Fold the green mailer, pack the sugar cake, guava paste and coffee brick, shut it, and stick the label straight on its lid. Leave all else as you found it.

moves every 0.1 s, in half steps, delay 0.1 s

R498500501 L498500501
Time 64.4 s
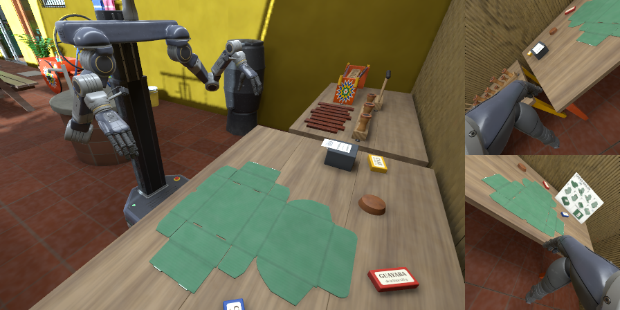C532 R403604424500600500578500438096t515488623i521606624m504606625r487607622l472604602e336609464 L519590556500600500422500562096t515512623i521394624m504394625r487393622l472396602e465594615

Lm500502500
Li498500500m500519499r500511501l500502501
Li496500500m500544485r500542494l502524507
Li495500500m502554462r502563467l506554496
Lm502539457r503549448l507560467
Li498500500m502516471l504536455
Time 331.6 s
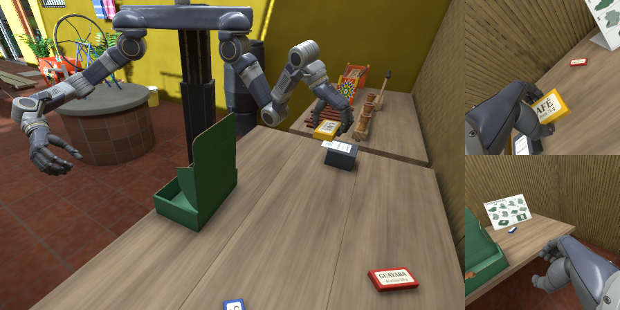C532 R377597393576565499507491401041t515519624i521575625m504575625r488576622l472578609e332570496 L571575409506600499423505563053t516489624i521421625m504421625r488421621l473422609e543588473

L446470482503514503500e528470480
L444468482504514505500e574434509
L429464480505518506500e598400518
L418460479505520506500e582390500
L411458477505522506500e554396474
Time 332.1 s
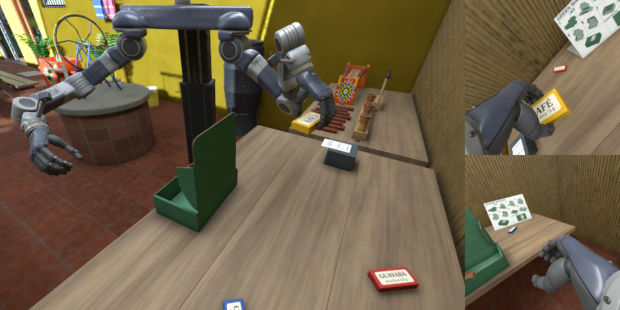C532 R377597393576565499507491401041t515519624i521575625m504575625r488576622l472578609e332569496 L552566404503600503433499575053t516489624i521421625m504421625r488421622l473422609e557573470

L409456474505522506500e530406457
L408454472505522506500e516404450
L409454474506522508500e509400451
L410456475506522508500e496400451
L410454473505522506500e489400455
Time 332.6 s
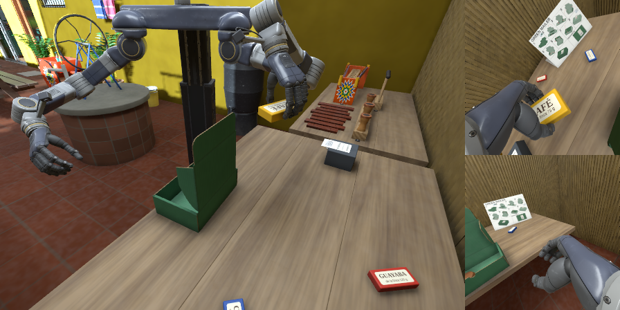C532 R377597392576565499507491401041t515519624i521575625m504575625r488576622l472578609e332569496 L525554396499600510452491587053t516489624i521421625m504421625r488421622l473422609e565540457

Re500500500 L410454473505522506500e481396458
L409456474505522506500e469404459
L407458475504520505500t498482498e455434449
L404466478502516506500e446466441
L401480483501512504500e442478442
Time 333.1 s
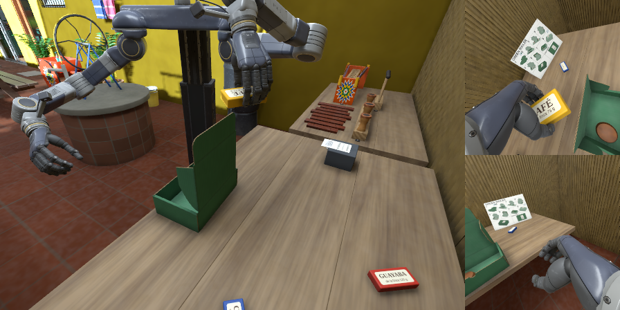C532 R377597393576565499507491401041t515519624i521575625m504575625r488576622l472578609e332570496 L501543389497599515469485594053t515489624i521421625m504421625r488421622l473422609e558520446

L400494489498506501500e436482444
L401510496496500501500e440476456
L403524502493494501500e440468464
L407536509492488499500e437470467
L409544512490484498500e426482463
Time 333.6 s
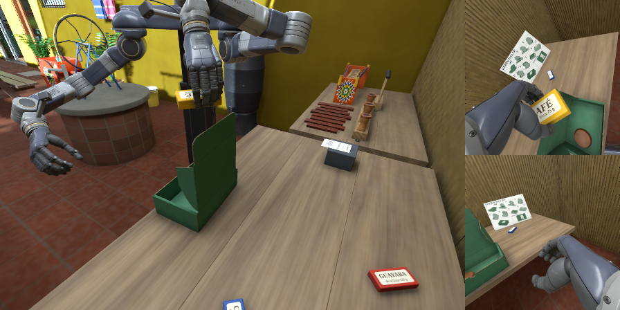C532 R377597393576565499507491401041t515519624i521575625m504575625r488576622l472578609e332570496 L471547387497599511468488594053t515489624i521421625m504421625r488421622l473422609e537511430

L412550513490482498500e419498461
L418556513490480498500e414504464
L427568516492476496500e416498473
L441578520493472498500e417506478
L461586522494468499500e429512483
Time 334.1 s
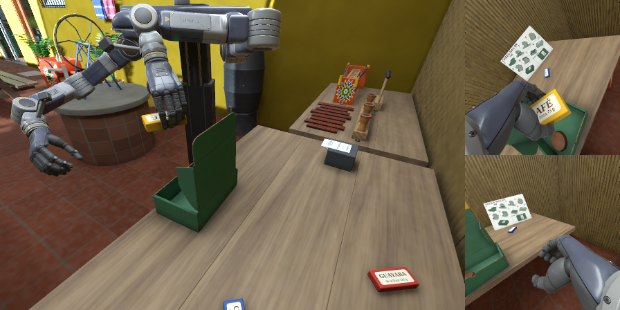C532 R377597393576565499507491401041t515519624i521575625m504575625r488576622l472578609e332570496 L449565390499600503448497586053t515489624i521421625m504421625r488421622l473422609e514512421

L479594522496464498500e440518487
L494596521497464500500e448518491
L505596522500464500500e460532492
L509596521500464500500e467550491
L509594521499464498500
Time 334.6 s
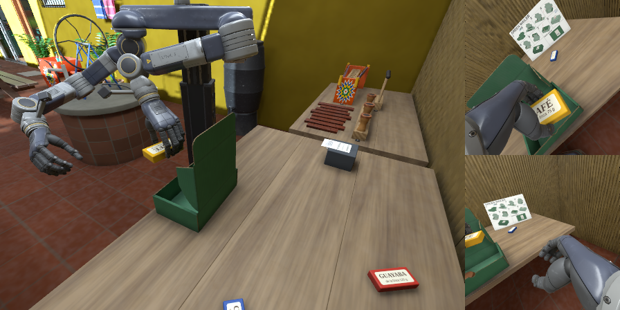C532 R377597393576565499507491401041t515519624i521575625m504575625r488576622l472578609e332570496 L447592395500600501422499563053t515489624i521421625m504421625r488421622l473422609e500520418

L508586519499468498500
L507570518498474501500
L506536511498486501500t500481498l499501500
hold
L501498502
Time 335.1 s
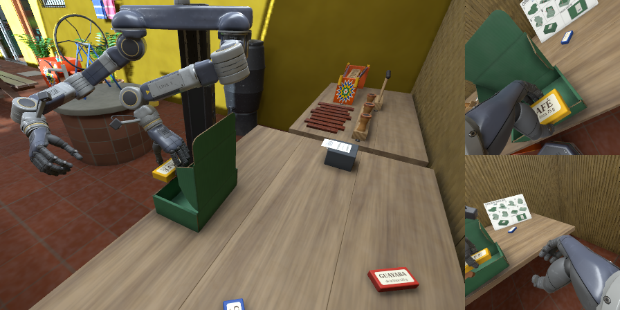C532 R377597393576565499507491401041t515519624i521575625m504575625r488576622l472578609e332570496 L448607398500600500412500547053t515489624i521421625m504421625r488421622l472422609e496531418

hold
L509500498
L534504485l501502500e527492498
L560510472e548492499
L572518465e555498501
L567532468500498500500e547506503
